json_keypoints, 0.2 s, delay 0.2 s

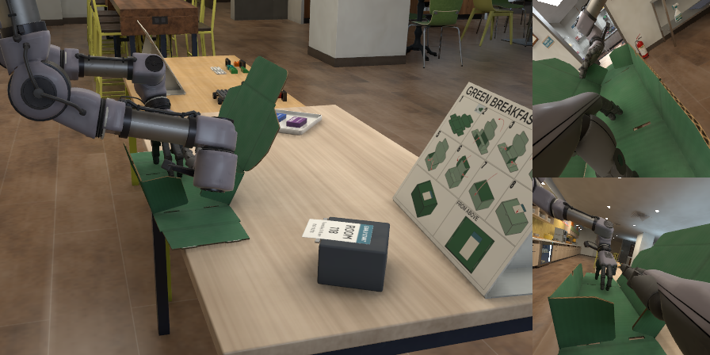R 350 -107 849, -24 55 -80, 42 80 42, 29, tips 56 104 74, 30 143 97, 5 153 102, -20 144 98, -44 122 85. L 330 142 815, 2 -3 -100, -28 96 -3, 96, tips 15 13 122, 26 -106 124, 5 -107 125, -11 -40 66, -27 -37 60. Base. Camera 157 -1343 1345, 26 90 -35, 96 -28 1
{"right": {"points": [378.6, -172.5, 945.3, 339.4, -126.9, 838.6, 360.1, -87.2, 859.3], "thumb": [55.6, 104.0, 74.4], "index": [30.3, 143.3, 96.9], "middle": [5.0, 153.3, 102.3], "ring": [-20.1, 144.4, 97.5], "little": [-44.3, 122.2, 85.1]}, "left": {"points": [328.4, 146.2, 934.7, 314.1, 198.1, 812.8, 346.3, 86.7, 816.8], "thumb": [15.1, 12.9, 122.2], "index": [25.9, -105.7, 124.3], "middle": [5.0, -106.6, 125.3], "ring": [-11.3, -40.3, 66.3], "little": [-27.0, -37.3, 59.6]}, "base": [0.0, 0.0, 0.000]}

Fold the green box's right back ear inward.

{"right": {"points": [354.3, -169.9, 939.1, 314.4, -124.4, 832.6, 335.2, -84.6, 853.2], "thumb": [55.6, 104.3, 74.5], "index": [30.2, 143.4, 96.9], "ring": [-20.1, 144.9, 97.8], "little": [-44.3, 121.9, 85.5]}, "left": {"points": [323.2, 147.4, 919.1, 306.3, 199.7, 799.3, 337.3, 95.2, 798.9], "thumb": [15.1, 7.7, 123.5], "index": [25.9, -106.3, 124.4], "middle": [5.0, -80.8, 128.0], "ring": [-11.2, -40.3, 66.2], "little": [-26.9, -37.3, 59.5]}, "base": [0.0, -0.1, 0.000]}
